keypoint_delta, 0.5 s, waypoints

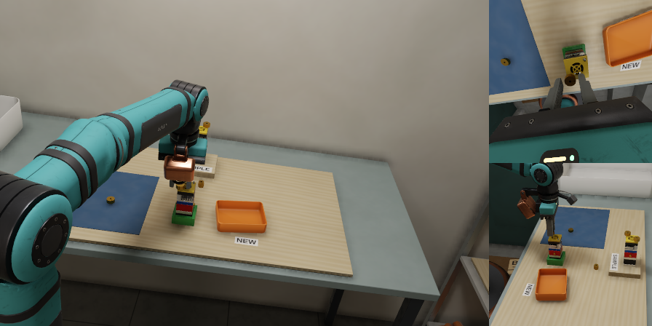R -68 693 975, 0 100 0, 100 0 1, 30. Camera 1652, 7 53 84, 99 -13 0

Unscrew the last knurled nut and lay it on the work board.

R500507499531499502471499501
